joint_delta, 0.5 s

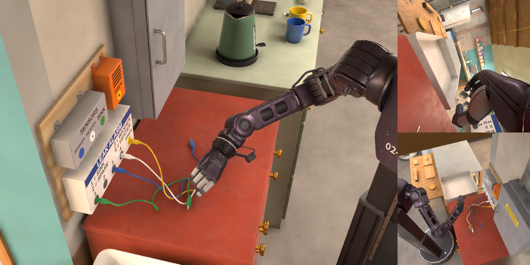R joints -41 32 30 114 85 -28 -83, 338 -375 115, 58 -24 -78, 72 60 35, 18, tips 14 18 91, 14 60 92, 6 37 62, -8 34 55, -18 33 50. Torso joints 888. Base. Camera 840 211 991, -49 -57 -66, -76 65 0

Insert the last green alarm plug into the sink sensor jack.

R518420524525354486781498t501501500i500500500m500500500l500501500 B500500500
